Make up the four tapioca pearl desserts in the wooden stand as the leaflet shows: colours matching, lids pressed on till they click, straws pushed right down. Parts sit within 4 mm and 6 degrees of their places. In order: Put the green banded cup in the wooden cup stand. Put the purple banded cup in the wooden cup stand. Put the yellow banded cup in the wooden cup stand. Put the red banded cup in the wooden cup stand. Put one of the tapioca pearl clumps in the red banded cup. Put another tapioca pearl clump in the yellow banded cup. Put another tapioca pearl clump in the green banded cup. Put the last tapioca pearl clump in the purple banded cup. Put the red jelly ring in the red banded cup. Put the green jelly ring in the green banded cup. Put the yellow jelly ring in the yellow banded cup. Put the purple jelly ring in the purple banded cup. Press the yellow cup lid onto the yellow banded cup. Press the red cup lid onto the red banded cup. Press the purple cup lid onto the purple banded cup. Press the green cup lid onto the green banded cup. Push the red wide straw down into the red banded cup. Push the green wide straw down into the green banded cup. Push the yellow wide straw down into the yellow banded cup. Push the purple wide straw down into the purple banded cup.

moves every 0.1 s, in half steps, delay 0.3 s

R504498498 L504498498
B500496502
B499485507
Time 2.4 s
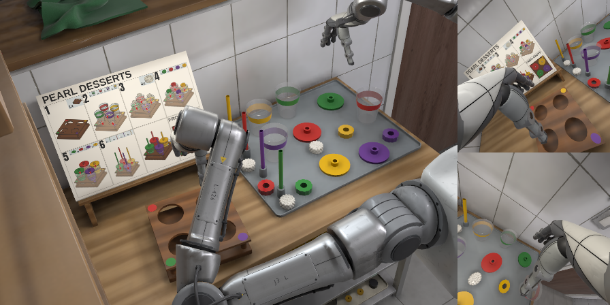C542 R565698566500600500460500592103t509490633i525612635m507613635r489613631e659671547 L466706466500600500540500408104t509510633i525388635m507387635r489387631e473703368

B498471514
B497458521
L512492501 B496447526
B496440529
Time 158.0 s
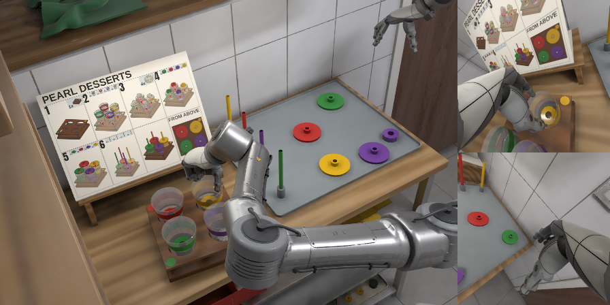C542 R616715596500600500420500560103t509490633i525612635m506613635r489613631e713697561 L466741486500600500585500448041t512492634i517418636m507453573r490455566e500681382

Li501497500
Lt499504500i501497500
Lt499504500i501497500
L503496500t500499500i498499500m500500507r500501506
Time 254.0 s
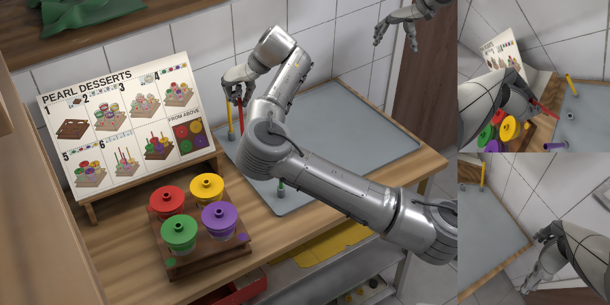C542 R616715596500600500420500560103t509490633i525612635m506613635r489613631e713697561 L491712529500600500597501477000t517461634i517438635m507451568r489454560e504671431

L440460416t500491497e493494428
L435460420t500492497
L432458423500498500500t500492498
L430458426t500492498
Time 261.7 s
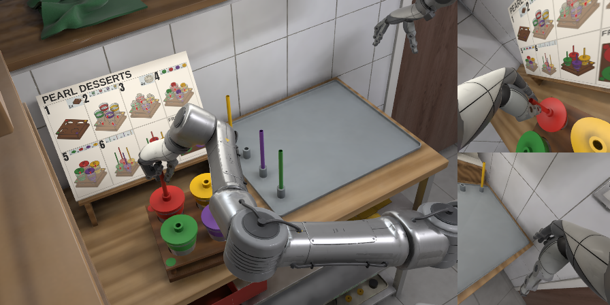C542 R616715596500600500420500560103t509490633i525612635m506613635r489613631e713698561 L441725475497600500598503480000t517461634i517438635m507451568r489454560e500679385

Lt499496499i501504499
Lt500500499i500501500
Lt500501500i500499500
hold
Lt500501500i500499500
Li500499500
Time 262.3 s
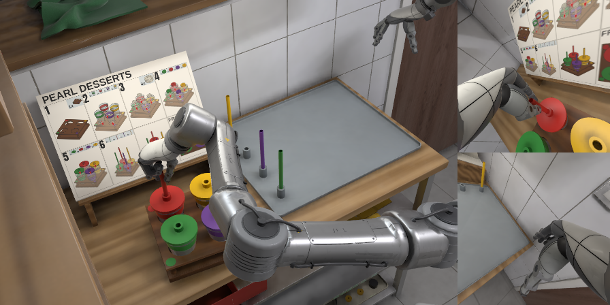C542 R616715596500600500420500560103t509490633i525612635m506613635r489613631e713698561 L441725475497600500598503480003t516463634i517437636m507451568r489454560e500679385

Lt499505499i499495499m500500501r500500501
Lt499507500i499493500m500500502r500502505
Lm500501508r500503507
Lm500501505r500502507
Li500499500m500501507r500501505
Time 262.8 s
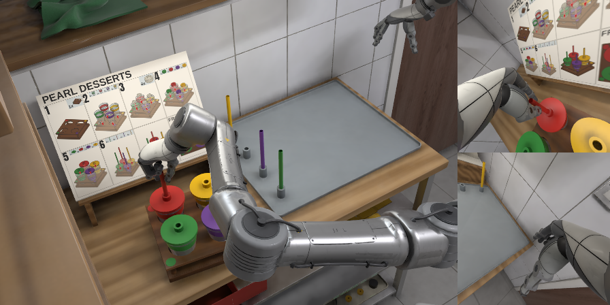C542 R616715596500600500420500560103t509490633i525612635m506613635r489613631e713698561 L441725475497600500598503480007t516466634i517434635m507451568r489454561e500679385

Lm500500506r500500504
hold
hold
L503480500
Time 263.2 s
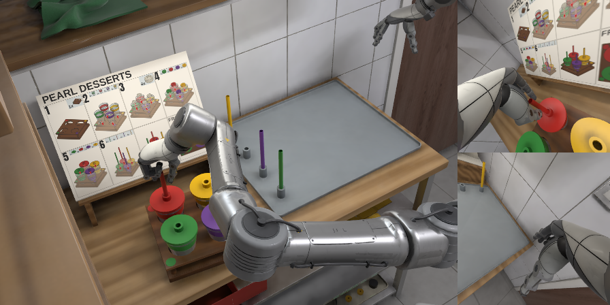C542 R616715596500600500420500560103t509490633i525612635m506613635r489613631e713697561 L441725475497600500598503480013t515470634i516429636m507453576r489457569e500679385

L503464500
L504448498
L506444499
L513456502500502500500
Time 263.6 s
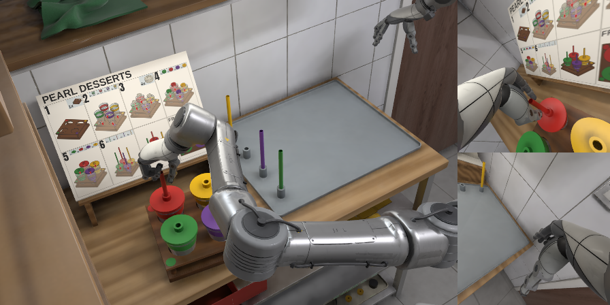C542 R616715596500600500420500560103t509490633i525612635m506613635r489613631e713697561 L441722476497600500598503480014t515470634i516428636m507453579r489456571e500678385

L522474507m499500501e501488508
L549482514e502486507
L578484522498502499500
L597488529500504497500
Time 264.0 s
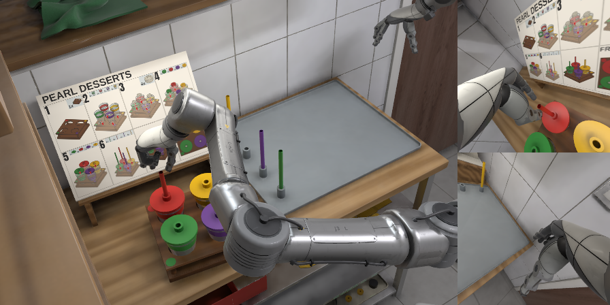C542 R616715596500600500420500560103t509490633i525612635m506613635r489613631e713697561 L443713476497600500598503479014t515470634i516428636m507453580r489456571e500676386

L604494534
L608498535500504497500
L608502535
L608502535500504497500e498486536
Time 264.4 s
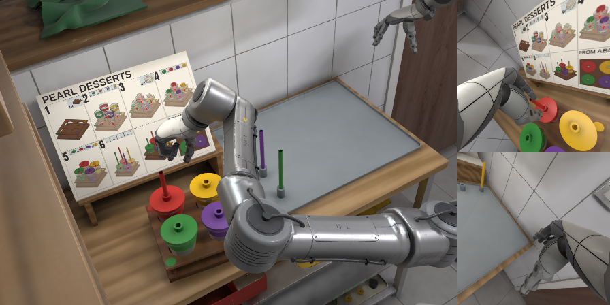C542 R616715596500600500420500560103t509490633i525612635m506613635r489613631e713697561 L461711482498600500597502478014t515470634i517428636m506453580r489456571e501674387

L608504535e499484542
L608504532500504497500e499486549
L610506533e497490555
L608510535500504497500e499488562
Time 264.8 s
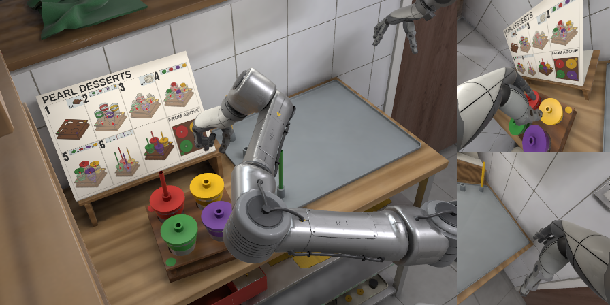C542 R616715596500600500420500560103t509490633i525612635m506613635r489613631e713697561 L484711489498600500597502475014t515470634i517428636m506453580r489456571e501672393

L604514534500504497500
L596520531500504497500
L583526526
L554528515
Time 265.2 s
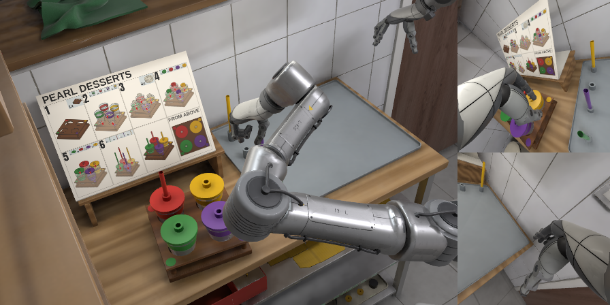C542 R616715596500600500420500560103t509490633i525612635m506613635r489613631e713697561 L503713495499600501596502473014t515470634i517428636m506453580r489456571e501669404

L526524505
L508522499
L501520498
L501512498
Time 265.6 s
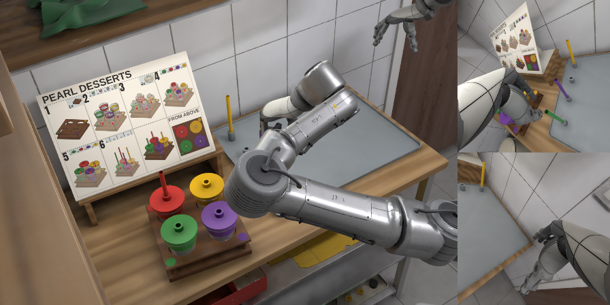C542 R616715596500600500420500560103t509490633i525612635m506613635r489613631e713697561 L518719500499600500596501472014t515470634i517428636m506453580r489456571e501670413

L501502498
hold
hold
hold
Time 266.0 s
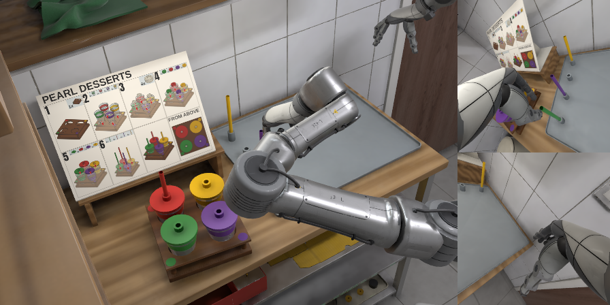C542 R616715596500600500420500560103t509490633i525612635m506613635r489613631e713697561 L519722500500600500596500472014t515470634i517428636m506453580r489456571e501671413

hold
L500498497
L498500496
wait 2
L501498498
hold
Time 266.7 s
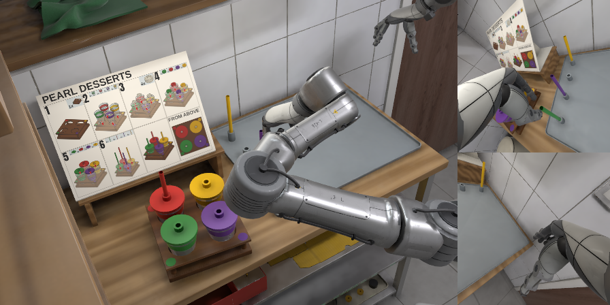C542 R616715596500600500420500560103t509490633i525612635m506613635r489613631e713697561 L518722500500600500596500472014t515470634i517428636m506453580r489456571e500671413

L501510498
L498534499500502500500
L497550498
L498552496e494520505
L501540496
L502522497
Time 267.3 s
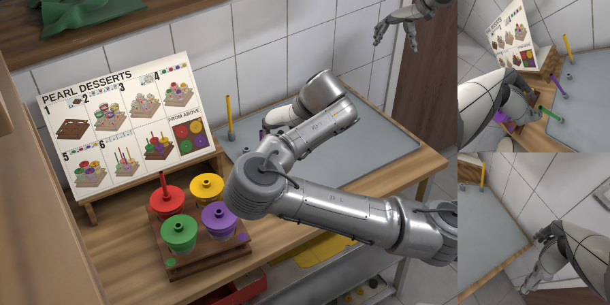C542 R616715596500600500420500560103t509490633i525612635m506613635r489613631e713697561 L518727500500600500596500471014t515470634i517428636m506453580r489456571e499674413

L501508498
hold
hold
hold
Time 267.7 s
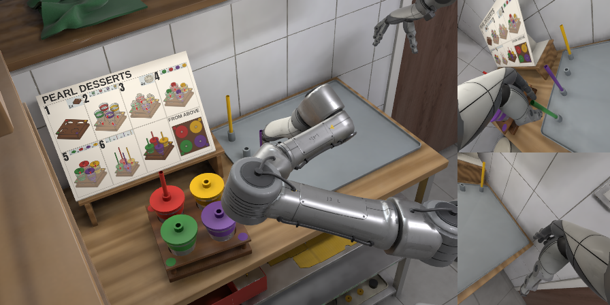C542 R616715596500600500420500560103t509490633i525612635m506613635r489613631e713697561 L518734500500600500596500471014t515470634i517428636m506453580r489456571e499676414

L501498498t501496500i500504500
Lt501495500i500505500
Lt501495500i500505500
Lt500496500i500506500
Lt501496500i501506500
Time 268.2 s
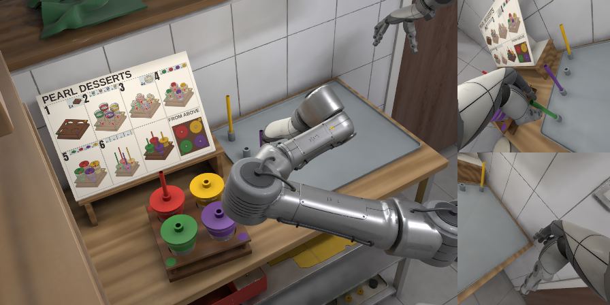C542 R616715596500600500420500560103t509490633i525612635m506613635r489613631e713697561 L518735500500600500596500471009t516467634i517431636m506453580r489456571e499676414

Lt501496500i501506500
Lt501496500i501506500
Lt500497499i500504499m500500499
Lt501493497i501508496m501500497r500500497
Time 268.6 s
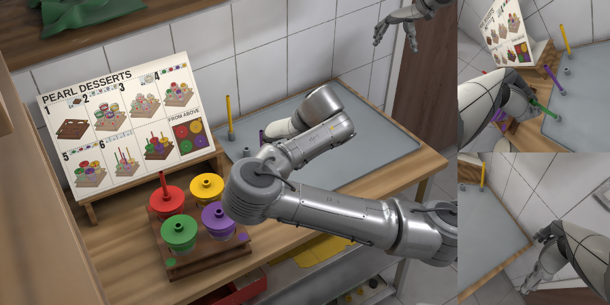C542 R616715596500600500420500560103t509490633i525612635m506613635r489613631e713697561 L518734500500600500596500471002t516463635i517438636m506453580r489456571e499676414

Lt501491497i501508496m501500496
L501492498t501490497i501509497r500500497
L501478498t501490498m500500497r500500497
L501456498t501491498m500500497r500500497
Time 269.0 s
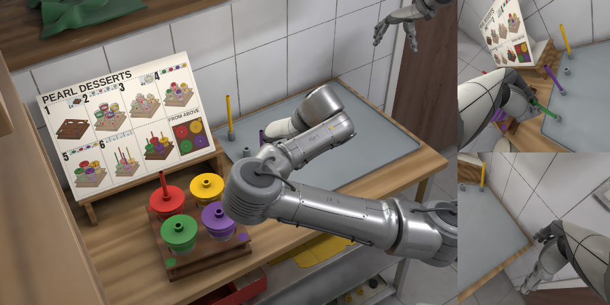C542 R616715596500600500420500560103t509490633i525612635m506613635r489613631e713697561 L518735500500600500596500471001t516463634i517439635m507453578r489456569e499676414

L501430498t501491497m500500497r500500497
L502432497t501491497m500500497r500499497
L502464497
Lt501491498m500500497r500499497
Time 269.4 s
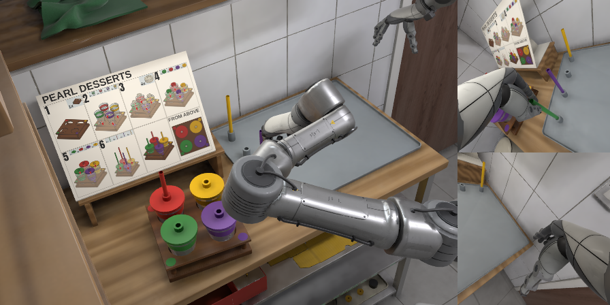C542 R616715596500600500420500560103t509490633i525612635m506613635r489613631e713697561 L518726500500600500596500471000t516462634i517439636m507452574r489456565e500672413

L498498499
Lt501491497m500500497r500499498
L500492497
L501482496500498500500t501491497m500499498r500498499
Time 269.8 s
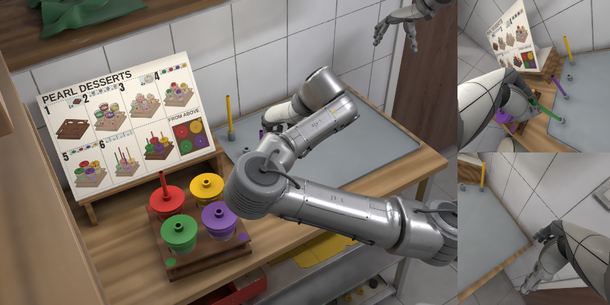C542 R616715596500600500420500560103t509490633i525612635m506613635r489613631e713697561 L518722500500600500596500471000t516462634i517439636m507452570r489455562e501671412

L492468491
L477454481500496500500
L459448465500492500500
L441448449502490501500e505488442
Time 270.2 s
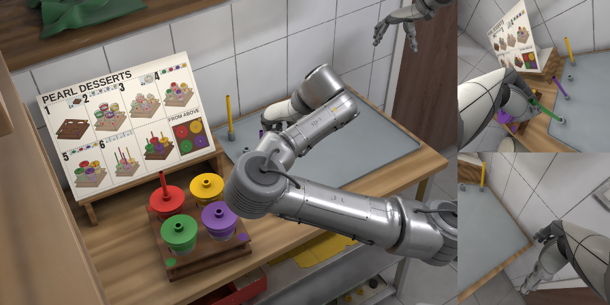C542 R616715596500600500420500560103t509490633i525612635m506613635r489613631e713697561 L517718499500600500596500472001t516462634i517439636m507451568r489453560e501669411

L428452440500490503500e505492432
L421460435499488502500
L419466435499488502500
L417470434500486503500t501491498
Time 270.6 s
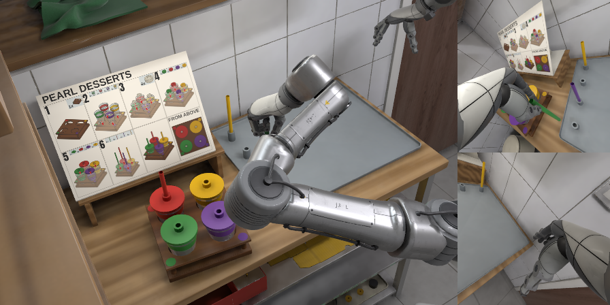C542 R616715596500600500420500560103t509490633i525612635m506613635r489613631e713697561 L505708490499600501598501478001t516462634i517439636m507451568r489453560e502667399

L419472435500486503500
L418472432500488503500t501491498
L418474432500488503500t501491497
L418474432500486503500t501491497
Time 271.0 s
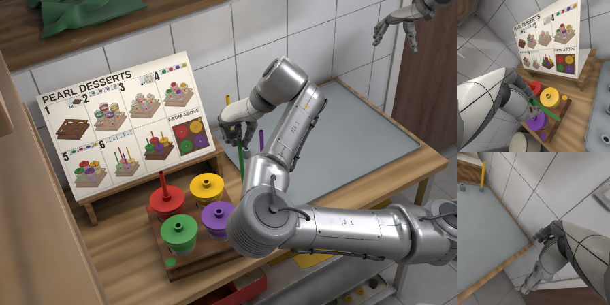C542 R616715596500600500420500560103t509490633i525612635m506613635r489613631e713697561 L487701477499600500599501487001t516462634i517439636m507451568r489453560e503669385

L419476435499486502500t500491497
L419478435499488502500t500491498
L419482435500488503500t500491498
L422488438500488503500t500491497
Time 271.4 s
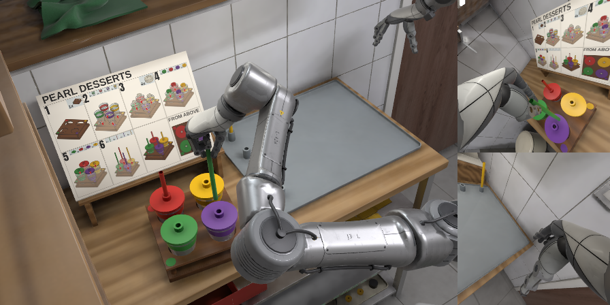C542 R616715596500600500420500560103t509490633i525612635m506613635r489613631e713697561 L469696463498600500600502497001t516462634i517439636m507451568r489453560e505671375

L438498449500490503500t500491497
L464506471499494504500t500491497
L485512487t500491498
L496514495t500491498
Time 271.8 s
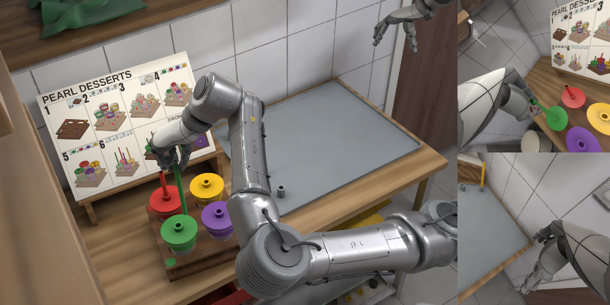C542 R616715596500600500420500560103t509490633i525612635m506613635r489613631e713697561 L453694451498600500600502504001t516462634i517439636m507451568r489453560e507673370

L501512498t500491497
L504508498t500491497
L503504500t500491497
L503500500t500491497
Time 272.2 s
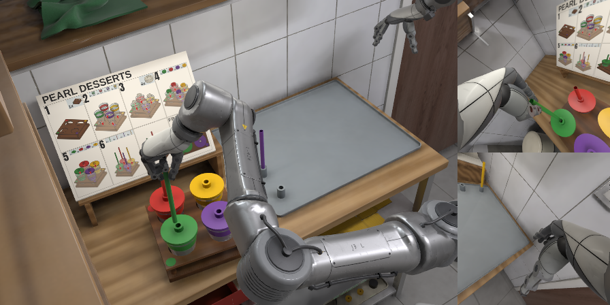C542 R616715596500600500420500560103t509490633i525612635m506613635r489613631e713697561 L450697449496600500600504506001t516462634i517439636m507451568r489453560e507673368

Lt500491497
Lt500491498
Lt500491498
Lt500491497
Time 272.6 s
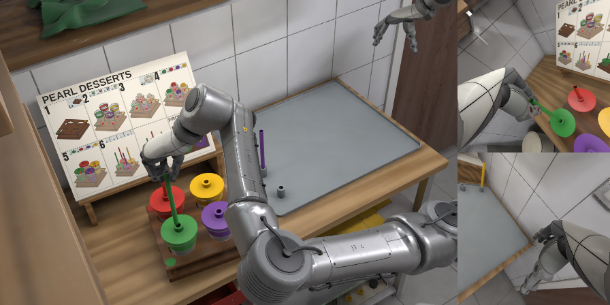C542 R616715596500600500420500560103t509490633i525612635m506613635r489613631e713697561 L450698449496600500600504506001t516462634i517439636m507451568r489453560e507674368

Lt500491497
L504498501t500491497
Lt500491497
Lt500491497
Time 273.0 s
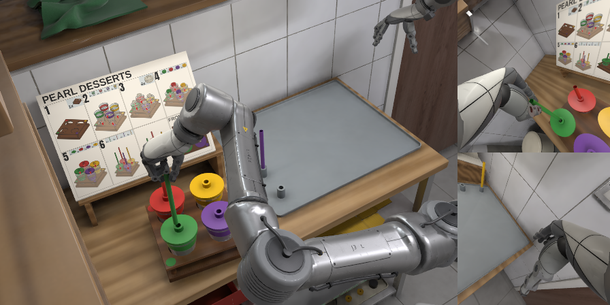C542 R616715596500600500420500560103t509490633i525612635m506613635r489613631e713697561 L450698449496600500600504506001t516462634i517439636m507451568r489453560e507674368

Lt500491498
Lt500491498
Lt500491497
L504502498t500491497
